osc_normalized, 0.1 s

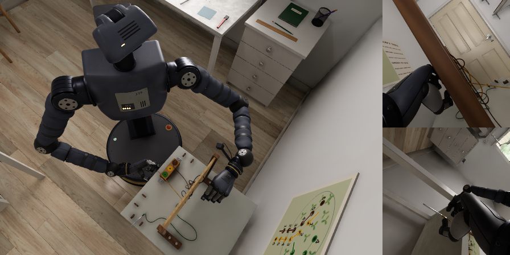R 342 27 633, 76 65 0, -65 76 1, 10, tips 18 29 107, 18 65 108, 6 43 74, -10 40 66, -21 39 59. L 542 175 903, 35 -68 -65, -38 53 -76, 8, tips 18 -31 106, 18 -64 108, 6 -43 74, -10 -40 66, -22 -39 59. Base. Camera 645 14 1791, -40 20 -89, 28 96 9

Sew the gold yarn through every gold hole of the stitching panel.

[0.023, 0.016, -0.002, 0.000, 0.000, 0.000, 0.79, 0.000, 0.000, 0.000, 0.000, 0.000, 0.000, 0.000, 0.000, 0.000, 0.000, 0.000, 0.000, 0.000, 0.000, 0.000, 0.000, 0.000, 0.000, 0.000, 0.000, 0.000, 0.84, 0.000, 0.000, 0.000, 0.000, 0.000, 0.000, 0.000, 0.000, 0.000, 0.000, 0.000, 0.000, 0.000, 0.000, 0.000, 0.000, 0.000, 0.000]
